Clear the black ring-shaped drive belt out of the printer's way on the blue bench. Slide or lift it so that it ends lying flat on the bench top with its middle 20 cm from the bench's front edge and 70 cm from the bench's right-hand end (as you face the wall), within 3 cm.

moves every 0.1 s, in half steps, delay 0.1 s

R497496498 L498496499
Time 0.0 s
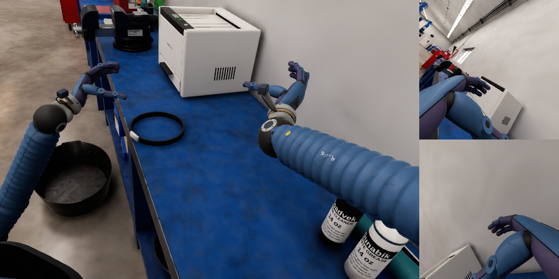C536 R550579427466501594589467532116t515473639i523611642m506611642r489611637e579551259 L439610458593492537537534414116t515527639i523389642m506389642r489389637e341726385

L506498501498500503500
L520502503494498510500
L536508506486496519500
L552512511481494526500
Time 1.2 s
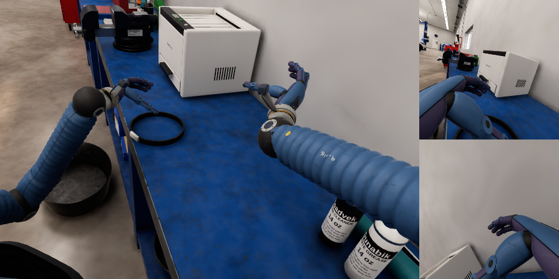C536 R550579426466501594589467533116t515473639i523611642m506611642r489611637e579551258 L467629465577553537531520407116t515527639i523389642m506389642r489388637e363706408

L535548508480494532500e503444552
L528552508480494532500e515458536
L522546507481496526500e526474519
L515534502486498519500
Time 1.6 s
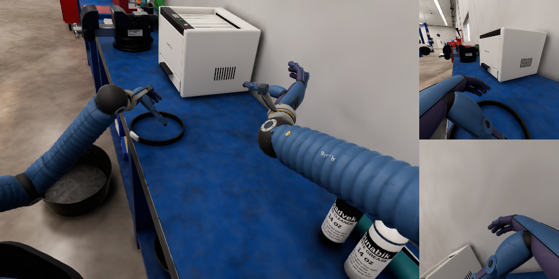C536 R550579427466501594589467533116t515473639i523611642m506611642r489611637e579551258 L473640466563571532532514406116t515527639i523389642m506389642r489388637e364699415

L506520501493498512500
hold
L498498499499500502500
hold
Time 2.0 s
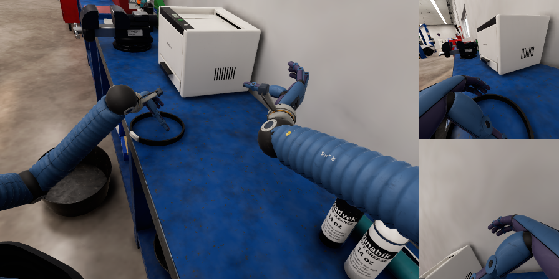C536 R550579426466501594589467533116t515473639i523611642m506611642r489611637e579551258 L474644466557577529532512406116t515527639i523389642m506389642r489388637e367697417

hold
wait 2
L496494500
L494492499
hold
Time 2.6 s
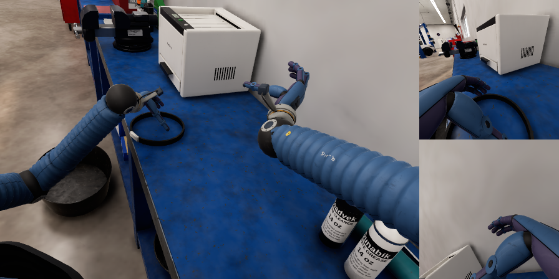C536 R550579426466501594589467533116t515473639i523611642m506611642r489611637e579551258 L474644466557577528532511406116t515527639i523389642m506389642r489388637e367696417

hold
hold
L498516499
L498536499
L499542497
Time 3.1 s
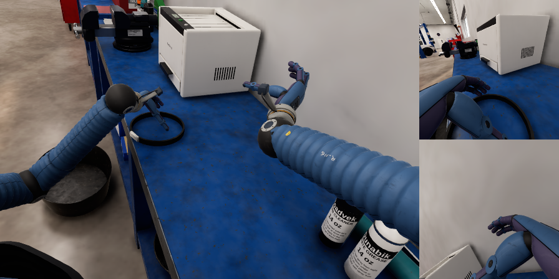C536 R550579426466501594589467533116t515473639i523611642m506611642r489611637e579551258 L474645466557577529532511406116t515527639i523389642m506389642r489388637e367697416

L501532494500502500500
L508520486e497510489
L515510476e507506493
L522502464500502500500e509496501
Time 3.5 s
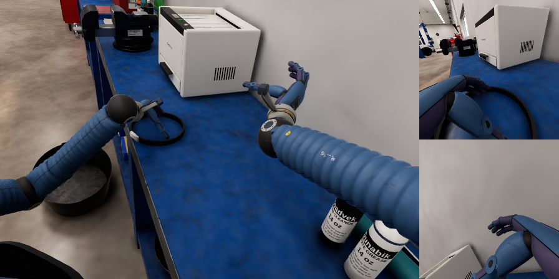C536 R550579426466501594589467533116t515473639i523611642m506611642r489611637e579551258 L475653465557577528531511406116t515527639i523389642m506389642r489388637e365701413

L532500452500506500500e502482515
L545496436500508500500e510478518
L554494421498510499500t500502499e516470524
L561494411498514499500e526472519
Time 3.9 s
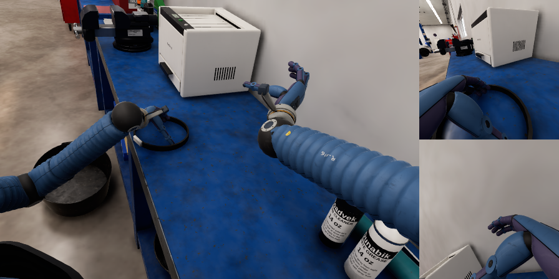C536 R550579427466501594589467533116t515473639i523611642m506611642r489611637e579551258 L482654455558577526528512405116t515525639i523389642m506389642r489388637e366698415

L561496411500516500500e523464524
L562498409500518500500e522456528
L561494413500518500500e518434542
L561496413498518499500t501502499e527440536
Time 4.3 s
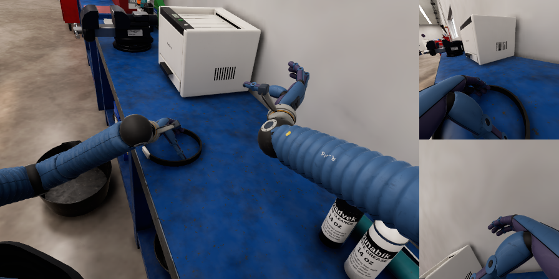C536 R550579426466501594589467533116t515473639i523611642m506611642r489611637e579551259 L495654437560577520518512402116t515526639i523389642m506389642r489388637e371690421

L560496412498518499500e545468511
L561498411498520499500e559496489
L562494412498520499500e564502481
L562496412500520500500e565502479
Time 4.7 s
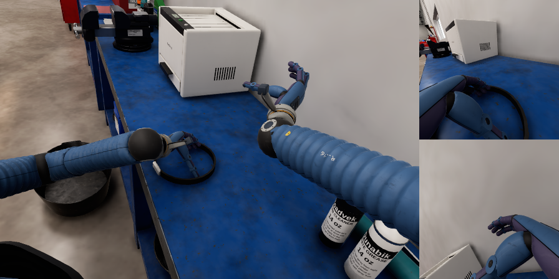C536 R550579426466501594589467533116t515473639i523611642m506611642r489611637e579551259 L510654416563577511503511401116t515527639i523389642m506389642r489388637e382682423

L562494412501520498500e564502476
L561496411500520500500e564502476
L561496411498520499500e565500475
L562496412498520499500e565498472
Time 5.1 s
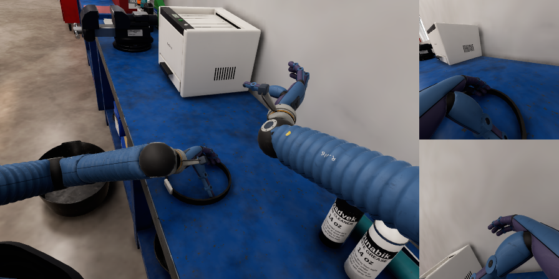C536 R550579426466501594589467533116t515473639i523611642m506611642r489611637e579551259 L522653399563577503491512401116t515527639i523389642m506389642r489388637e393682420

L564496413499518497500t501503499e561476486
L562494412501516498500t501505498e554432512
L562496412500516500500t500506497e552398530
L562494412498516499500e556382528
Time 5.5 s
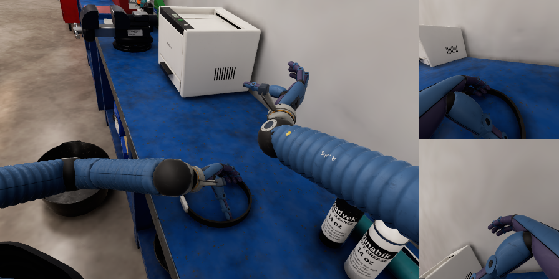C536 R550579426466501594589467533116t515473639i523611642m506611642r489611637e578551259 L536654380564577495478512403116t515526639i523389642m506390642r489388637e405675418

L560496412498516499500m500498500e559380518
L557496416498514499500t501503498m500497500e563374509
L553496422497512501500e562374499
L541496438499508502500m500496500e548398495
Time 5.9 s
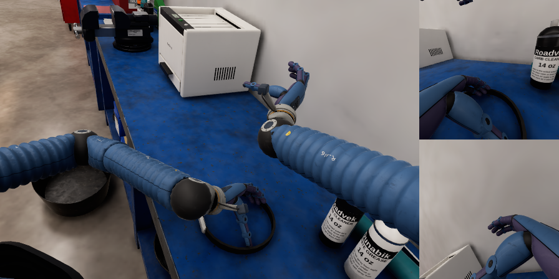C536 R550579426466501594589467533116t515473639i523611642m506611642r489611637e578551259 L549654362563577489468512406116t515528638i523389642m506391642r489388637e418649423

L526494458500506500500e537426490
L511496479e518462494
Lt501504498
Lm500497500
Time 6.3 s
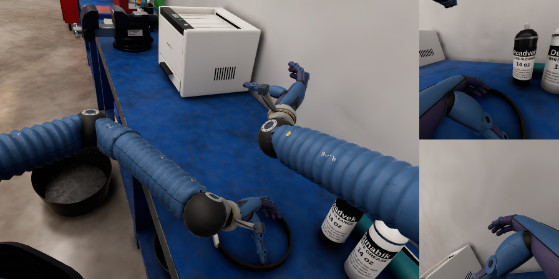C536 R550579426466501594589467533116t515473639i523611642m506611642r489611637e578551259 L556654352563577486465512407116t515527638i523389642m506389642r489388637e425632421

hold
Lm499496499
hold
hold
hold
